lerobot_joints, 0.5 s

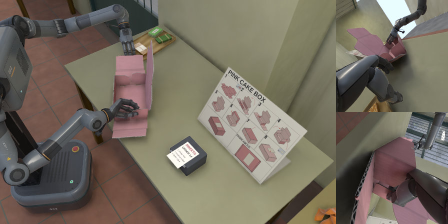R joints 5 35 -33 119 20 -26 -64, 591 -91 65, 94 -1 -34, 1 100 1, 0, tips 17 36 123, 24 50 125, 6 51 124, -13 48 121. L joints 23 50 0 78 101 -92 -72, 555 355 52, 3 -28 -96, -20 94 -28, 70, tips 17 -3 124, 27 -90 124, 6 -90 125, -16 -90 121. Torso joints 580. Base. Camera 655 -960 1107, 7 63 -77, 99 -10 0
{"right_j1.pos": 4.6, "right_j2.pos": 34.9, "right_j3.pos": -33.1, "right_j4.pos": 118.5, "right_j5.pos": 19.5, "right_j6.pos": -26.3, "right_j7.pos": -64.4, "right_grip.pos": 0, "right_thumb_x.pos": 17.2, "right_thumb_y.pos": 36.4, "right_thumb_z.pos": 123.0, "right_index_x.pos": 23.7, "right_index_y.pos": 50.0, "right_index_z.pos": 124.8, "right_middle_x.pos": 5.6, "right_middle_y.pos": 51.2, "right_middle_z.pos": 123.6, "right_ring_x.pos": -12.6, "right_ring_y.pos": 47.9, "right_ring_z.pos": 120.7, "left_j1.pos": 23.2, "left_j2.pos": 50.4, "left_j3.pos": -0.2, "left_j4.pos": 78.2, "left_j5.pos": 101.3, "left_j6.pos": -92.3, "left_j7.pos": -71.8, "left_grip.pos": 73, "left_thumb_x.pos": 16.9, "left_thumb_y.pos": -3.4, "left_thumb_z.pos": 123.7, "left_index_x.pos": 27.5, "left_index_y.pos": -89.7, "left_index_z.pos": 124.5, "left_middle_x.pos": 5.6, "left_middle_y.pos": -90.1, "left_middle_z.pos": 124.8, "left_ring_x.pos": -16.4, "left_ring_y.pos": -89.9, "left_ring_z.pos": 121.0, "t1.pos": 579.7, "forward.pos": 0.0, "left.pos": 0.0, "turn_left.pos": 0.0}

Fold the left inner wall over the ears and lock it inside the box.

{"right_j1.pos": 4.0, "right_j2.pos": 34.3, "right_j3.pos": -33.4, "right_j4.pos": 117.1, "right_j5.pos": 18.7, "right_j6.pos": -24.4, "right_j7.pos": -65.3, "right_grip.pos": 0, "right_thumb_x.pos": 22.6, "right_thumb_y.pos": 57.4, "right_thumb_z.pos": 115.0, "right_index_x.pos": 22.8, "right_index_y.pos": 34.8, "right_index_z.pos": 117.7, "right_middle_x.pos": 5.6, "right_middle_y.pos": 46.2, "right_middle_z.pos": 120.9, "right_ring_x.pos": -13.0, "right_ring_y.pos": 47.8, "right_ring_z.pos": 120.8, "left_j1.pos": 22.8, "left_j2.pos": 48.7, "left_j3.pos": 2.8, "left_j4.pos": 78.7, "left_j5.pos": 105.3, "left_j6.pos": -92.4, "left_j7.pos": -72.2, "left_grip.pos": 73, "left_thumb_x.pos": 17.0, "left_thumb_y.pos": -3.0, "left_thumb_z.pos": 123.8, "left_index_x.pos": 27.8, "left_index_y.pos": -90.0, "left_index_z.pos": 124.7, "left_middle_x.pos": 5.6, "left_middle_y.pos": -91.0, "left_middle_z.pos": 124.8, "left_ring_x.pos": -16.7, "left_ring_y.pos": -90.1, "left_ring_z.pos": 121.0, "t1.pos": 579.2, "forward.pos": 0.0, "left.pos": 0.0, "turn_left.pos": 0.0}
